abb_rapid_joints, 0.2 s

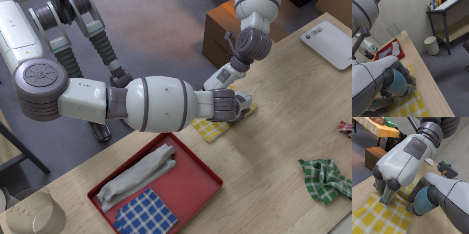R joints 116 8 -104 71 120 -46 -46, 748 231 875, 0 0 -100, -8 100 0, 0, tips 21 46 154, 29 64 155, 4 65 155. L joints 118 60 -107 104 117 -48 -56, 658 222 875, 0 0 -100, -9 100 0, 0, tips 21 -50 153, 32 -65 155, 6 -62 154. Torso joints 430. Base. Camera 1067 -233 1790, -41 29 -87, 58 81 0
T_ROB_R: MoveAbsJ [115.9,8.4,-104.4,71.3,119.7,-46.0,-45.8], vmax, fine, tool0;
T_ROB_R: g_MoveTo 0.0;
T_ROB_R: Set_thumb [20.7,45.6,153.8];
T_ROB_R: Set_index [28.6,64.4,155.3];
T_ROB_R: Set_middle [4.4,64.5,155.1];
T_ROB_L: MoveAbsJ [118.4,60.3,-107.1,104.2,117.5,-48.3,-56.2], vmax, fine, tool0;
T_ROB_L: g_MoveTo 0.0;
T_ROB_L: Set_thumb [21.2,-50.4,153.5];
T_ROB_L: Set_index [31.8,-64.7,155.5];
T_ROB_L: Set_middle [5.8,-61.9,153.5];
Set_torso [430.4];
Set_base [0.0,0.0,0.0];

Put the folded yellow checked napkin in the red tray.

T_ROB_R: MoveAbsJ [116.6,8.6,-103.8,71.7,119.7,-46.7,-45.2], vmax, fine, tool0;
T_ROB_R: Set_thumb [25.3,83.2,137.2];
T_ROB_R: Set_index [28.7,39.4,143.7];
T_ROB_R: Set_middle [6.5,51.5,148.4];
T_ROB_L: MoveAbsJ [119.1,60.6,-106.5,104.6,117.6,-49.3,-55.5], vmax, fine, tool0;
T_ROB_L: Set_thumb [26.0,-84.9,137.8];
T_ROB_L: Set_index [28.8,-39.7,144.5];
T_ROB_L: Set_middle [6.7,-52.9,148.6];
Set_base [0.0,-0.1,0.0];
